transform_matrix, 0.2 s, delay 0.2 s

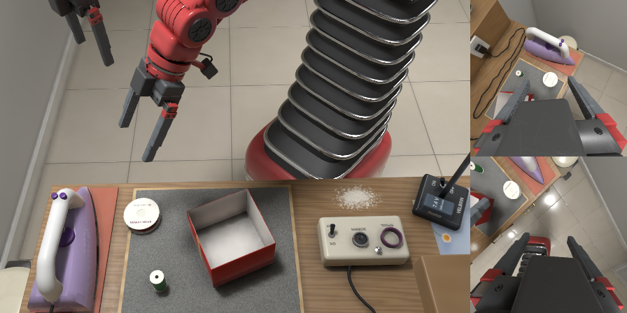R 715 -138 316, 0 0 -100, 0 -100 0, 80. L 777 55 270, 52 -11 -85, -21 -98 0, 80. Camera 995 512 878, -41 -41 -82, -69 72 -1
right matrix: 1.000 -0.001 -0.003 0.715 -0.001 -1.000 0.001 -0.138 -0.003 -0.001 -1.000 0.316; gripper: 0.080
left matrix: 0.832 -0.205 0.516 0.777 -0.175 -0.979 -0.107 0.055 0.527 -0.001 -0.850 0.270; gripper: 0.080

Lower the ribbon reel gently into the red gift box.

right matrix: 1.000 -0.001 -0.001 0.715 -0.001 -1.000 0.001 -0.139 -0.001 -0.001 -1.000 0.274
left matrix: 0.832 -0.205 0.516 0.778 -0.175 -0.979 -0.107 0.055 0.527 -0.001 -0.850 0.228
